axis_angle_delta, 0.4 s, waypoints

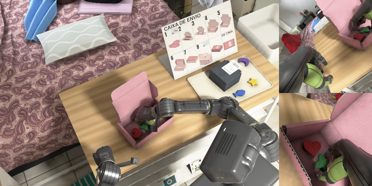R 519 -26 20, 0 -1 -100, 88 48 -1, 29, tips 16 16 125, 15 76 125, 6 45 62, -10 43 56, -22 42 51. L 432 231 134, 13 -5 -99, -94 31 -14, 18, tips 15 -24 124, 15 -70 126, 7 -43 74, -10 -40 66, -21 -40 59. Base. Camera -99 410 1347, 48 -33 -81, -62 -78 -5

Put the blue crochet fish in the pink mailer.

right position: 0.0 -0.1 1.0; rotation: 0.38 0.75 0.54 0.8; gripper: 3.5; thumb: 0.0 -0.4 0.0; index: 0.0 0.3 0.0; middle: 0.0 -0.2 1.0; ring: 0.0 -0.1 0.7; little: 0.0 -0.2 0.6
left position: 0.0 -0.1 0.0; rotation: -0.11 0.36 -0.93 0.9; gripper: 1.8; thumb: 0.0 0.0 0.0; index: 0.0 0.0 0.0; middle: 0.0 -0.1 0.0; ring: 0.0 -0.1 0.0; little: 0.1 0.0 -0.1
base: 0.0 0.0 0.0
